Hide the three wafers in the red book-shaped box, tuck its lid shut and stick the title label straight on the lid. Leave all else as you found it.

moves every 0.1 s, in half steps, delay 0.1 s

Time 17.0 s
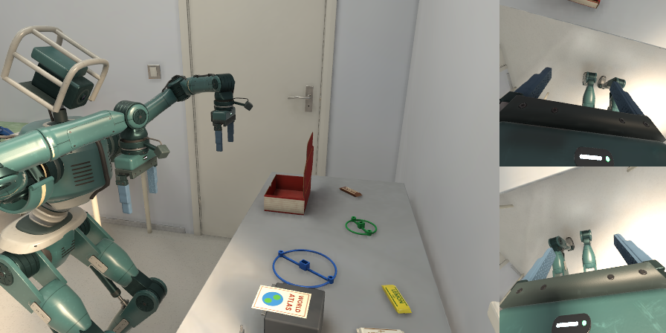C520 R431595460501600500473500404110e380552405 L477593566499600501473500404110e430549623

hold
L500478500
L500446500
L498410499
L497390501e492456470
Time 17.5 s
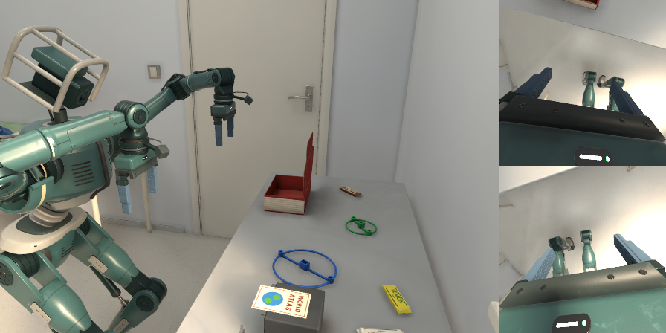C520 R431595460501600500473500404110e380552405 L477580566499600500473500404110e430546621

L497396501e491456467
L498420499
L500456500
L500482500
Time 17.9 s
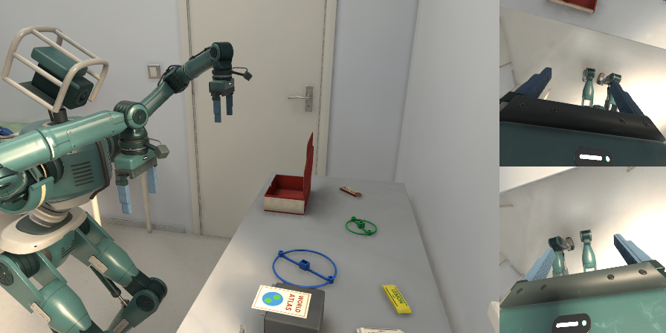C520 R431595460501600500473500404110e380552405 L477566566499600500473500404110e429539615

hold
hold
B501500500
B505502500
L502500501 B514504500
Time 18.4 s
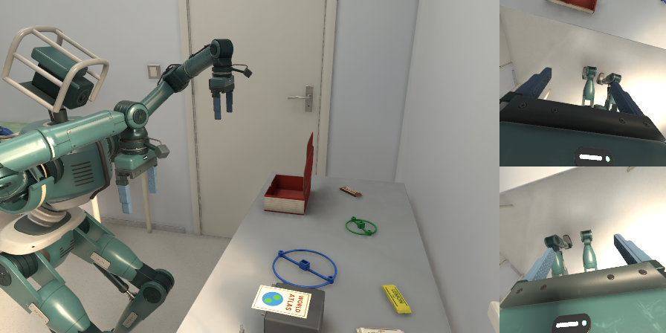C520 R432595460501600500473500404110e381552405 L478565566500600501473500404110e429539615

B524508501
B534511501
B542513501
B550515501
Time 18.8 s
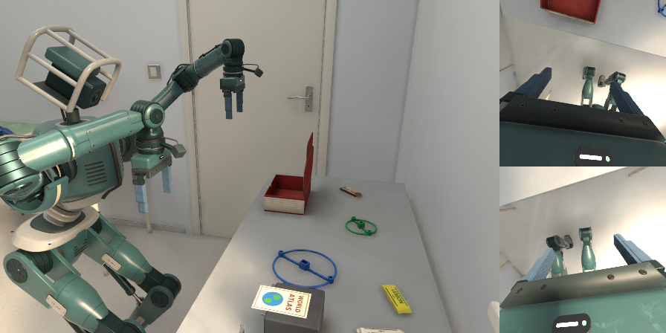C520 R445595461501600500473500404110e395552405 L491565567500600501473500404110e443539616

B556518501
B561520501
B565521501
B567521501
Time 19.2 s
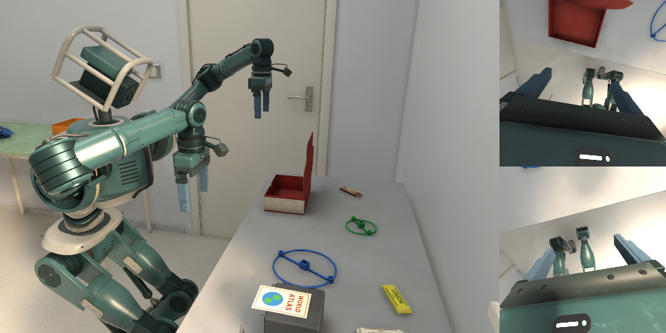C520 R472595462501600500474500403110e421552406 L518565568499600501473500404110e469539617

B568521501
B568521501
B566521502
B562520502
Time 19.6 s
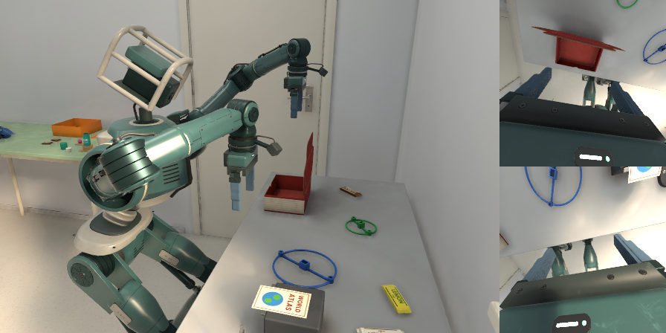C520 R502595463500600500474500403110e451552407 L547565569499600501474500403110e498539618

B557518501
B551516500
B544514501
B536511501
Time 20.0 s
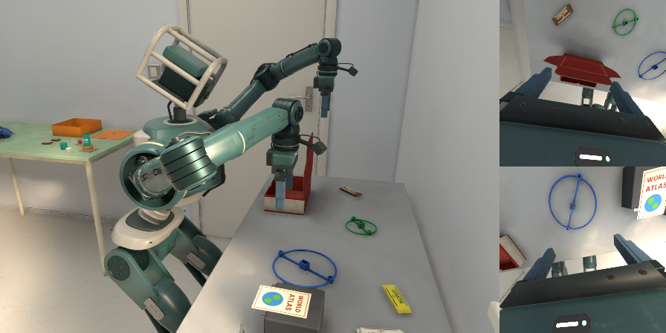C520 R527595464500600500474500403110e475552408 L572565571499600501474500403110e521539619

B527509501
B517506500
B508503500
hold
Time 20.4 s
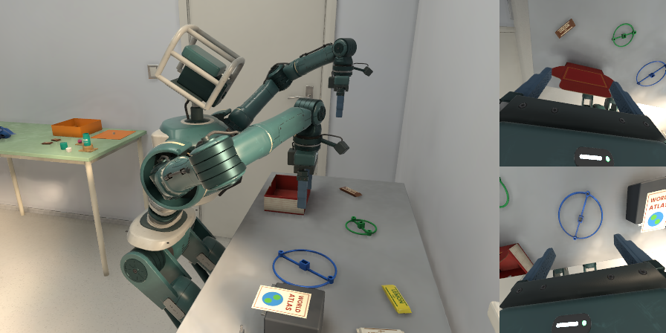C520 R534595465500600500475500403110e484552409 L579565571499600501474500403110e529539620

hold
hold
hold
hold
R513500477500524500460 L509526508500508500460
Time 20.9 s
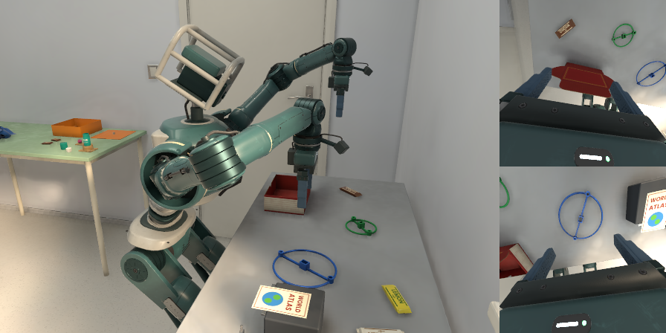C520 R533595465501600500475500403110e483552409 L578565571499600501474500403110e529539620

R528500452500552500460 L516554519500518500460
R545500427500578500460 L527586528500528500460
R553502415500594500460e489502495 L532604534500536500460e508550537
R555502409500602500460e494498498 L537614538500538500463e507552536
